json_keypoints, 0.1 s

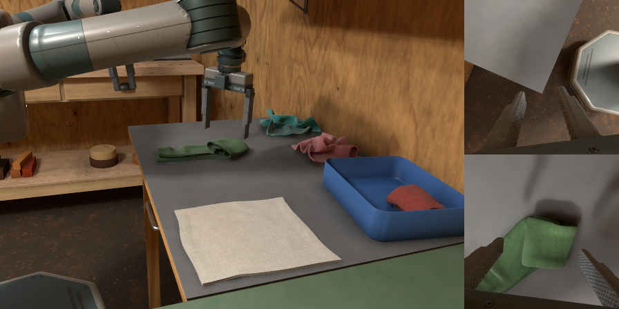R 616 -199 872, -2 4 -100, 48 -88 -5, 118. L 443 169 940, 9 -24 -97, -94 -34 0, 50. Base. Camera 76 -1135 1203, 48 80 -35, 86 -51 3
{"right": {"points": [618.4, -204.3, 991.9, 583.0, -138.3, 875.4, 648.7, -259.7, 868.6]}, "left": {"points": [432.1, 197.6, 1055.6, 409.5, 156.9, 939.6, 475.7, 180.9, 939.6]}, "base": [0.0, 0.0, 0.000]}

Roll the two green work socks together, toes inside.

{"right": {"points": [622.5, -211.4, 975.8, 587.3, -142.9, 860.7, 650.3, -265.7, 851.5]}, "base": [0.1, 0.1, 0.000]}
